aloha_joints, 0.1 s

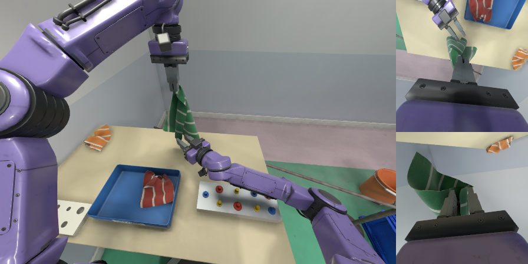R joints 53 31 111 122 -161 -52 70, 510 89 980, 71 68 -18, -69 72 0, 28. L joints 133 13 73 54 5 -144 95, 531 101 1208, -1 0 -100, 5 100 0, 2. Torso joints 676. Base. Head 3 44. Camera 132 4 1396, 72 4 -70, 5 -100 0
[2.329, 0.231, 1.275, 0.937, 0.088, -2.509, 1.661, 0.03, 0.920, 0.536, 1.936, 2.122, -2.812, -0.915, 1.213, 0.30, 0.676, 0.000, 0.000, 0.000, 0.053, 0.769]

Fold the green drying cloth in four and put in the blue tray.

[2.329, 0.231, 1.275, 0.938, 0.088, -2.509, 1.660, 0.00, 0.929, 0.488, 1.931, 2.058, -2.819, -0.897, 1.201, 0.30, 0.676, 0.000, 0.000, 0.000, 0.054, 0.769]
